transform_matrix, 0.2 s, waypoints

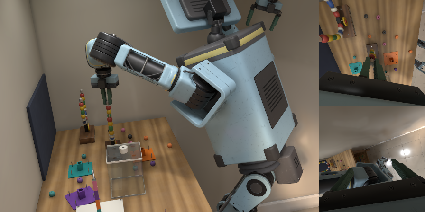R 32 -380 483, 35 0 -94, -77 -57 -28, 110. L 531 174 228, 0 -1 -100, -94 -34 0, 13. Base. Camera -442 1252 765, 51 -78 -37, -85 -52 -6
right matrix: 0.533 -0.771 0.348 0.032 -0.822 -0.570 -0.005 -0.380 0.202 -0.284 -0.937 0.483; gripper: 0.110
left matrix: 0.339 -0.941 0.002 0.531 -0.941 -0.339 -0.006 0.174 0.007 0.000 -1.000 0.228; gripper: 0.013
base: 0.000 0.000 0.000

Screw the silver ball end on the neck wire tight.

right matrix: 0.533 -0.771 0.349 0.031 -0.822 -0.570 -0.005 -0.380 0.203 -0.284 -0.937 0.483
left matrix: 0.341 -0.940 0.003 0.531 -0.940 -0.341 -0.005 0.174 0.005 -0.001 -1.000 0.228; gripper: 0.000
